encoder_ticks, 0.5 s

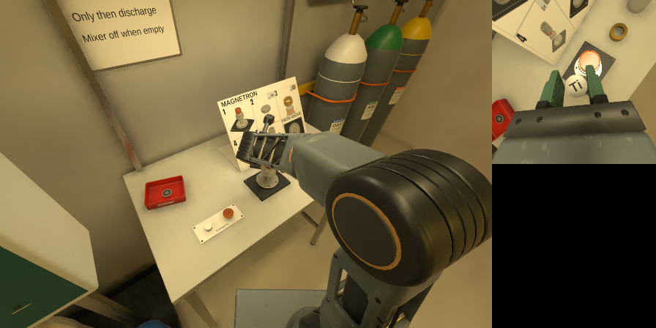R joints -24 6 117 -57 30 -99, 527 125 186, 69 -15 -71, -22 -98 0, 37. Torso joints 486. Base. Head 1 44. Camera 22 167 637, 71 1 -70, 1 -100 0
1770,2122,3383,1402,2394,920,37,486,0,0,2048,2055,2554

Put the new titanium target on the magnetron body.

1831,2201,3326,1359,2402,984,29,486,0,0,2048,2054,2554
